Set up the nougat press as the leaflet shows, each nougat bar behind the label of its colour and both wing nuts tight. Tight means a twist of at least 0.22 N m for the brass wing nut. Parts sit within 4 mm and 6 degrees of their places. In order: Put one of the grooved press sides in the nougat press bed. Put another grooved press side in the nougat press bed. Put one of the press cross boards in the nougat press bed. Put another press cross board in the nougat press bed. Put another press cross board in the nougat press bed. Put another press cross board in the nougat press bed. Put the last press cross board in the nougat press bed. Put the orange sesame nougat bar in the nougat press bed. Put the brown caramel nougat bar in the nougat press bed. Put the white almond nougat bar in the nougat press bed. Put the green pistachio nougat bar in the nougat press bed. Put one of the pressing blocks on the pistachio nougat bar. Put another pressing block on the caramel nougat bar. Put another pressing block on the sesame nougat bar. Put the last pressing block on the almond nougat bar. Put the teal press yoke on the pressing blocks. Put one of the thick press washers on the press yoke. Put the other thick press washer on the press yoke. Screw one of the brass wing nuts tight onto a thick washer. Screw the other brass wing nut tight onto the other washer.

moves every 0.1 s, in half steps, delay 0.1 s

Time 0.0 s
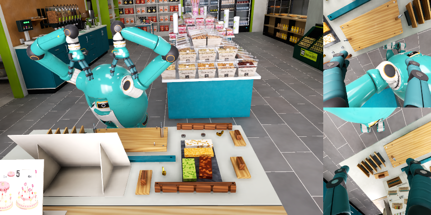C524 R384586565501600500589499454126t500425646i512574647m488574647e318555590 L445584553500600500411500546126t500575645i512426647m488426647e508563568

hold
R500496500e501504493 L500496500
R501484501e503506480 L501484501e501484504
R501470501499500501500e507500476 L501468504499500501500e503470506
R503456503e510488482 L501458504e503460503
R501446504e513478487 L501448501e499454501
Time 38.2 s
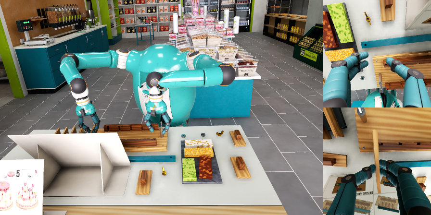C524 R410638504510600499600490499001t500491644i512509646m488510646e371567571 L489631488499600500402499522040t500529645i512472646m488472646e563574496

R565500577
R555500584500504497500
R551506582e487488521
R546514575501504499500 L500502500e500494500
R532524552
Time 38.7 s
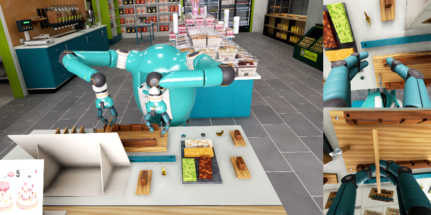C524 R427640526510600499599490495001t500491644i512509646m488510646e368564576 L489632488500600501402499522040t500529645i512472646m488472646e563574496

R515528527
R506524511
hold
Rt500529481i500474485m500475486 L500498500
hold
R500500500
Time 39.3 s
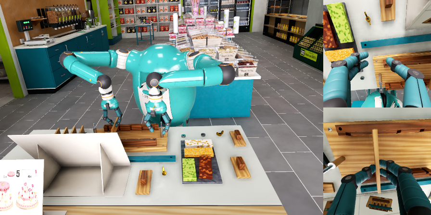C524 R430644531510599499599490494001t500491644i512509646m488510646e368566576 L489632488500600500402499522040t500529645i512472646m488472646e563573496

R500504503
R500508503500502497500
R501510504
R500510503500502497500
R501512501
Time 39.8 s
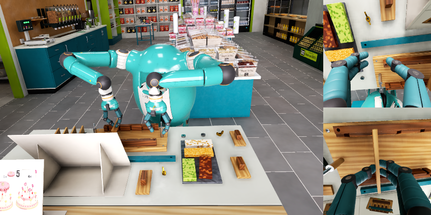C524 R430646532512599499599488493001t500491644i512509646m488510646e367567577 L489632488500600500402499522040t500529645i512472646m488472646e563573496

R500512500
R500512500
R500510500
R500510500
R500512500
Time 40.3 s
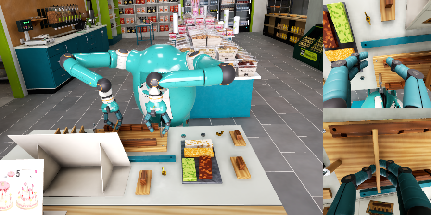C524 R430649532512599499599488493001t500491644i512509646m488510646e367569577 L489632488500600500402499522040t500529645i512472646m488472646e563573496

R500512500
R500510500
R500510500
R500512500
R500512500
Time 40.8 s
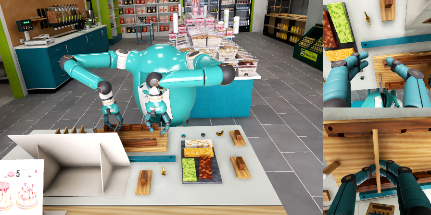C524 R430652532512599499599488493001t500491644i512509646m488510646e367570576 L489632488500600500402499522040t500529645i512472646m488472646e563573496

R500512500
R500510500
R500510500
R500510500
R500508500
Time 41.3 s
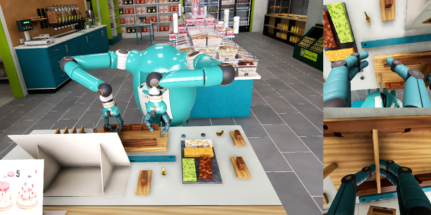C524 R430655532512599499599488493001t500491644i512509646m488510646e367572576 L489632488500600500402499522040t500529645i512472646m488472646e563573496

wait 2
Rt500521488i500481490m500481491
R500502500t500506497i500494498m500494498
R500500500t500499500i500501500m500501500
R500496500t500498500i500502500m500502500
R497476500t500498500i500503500m500503500
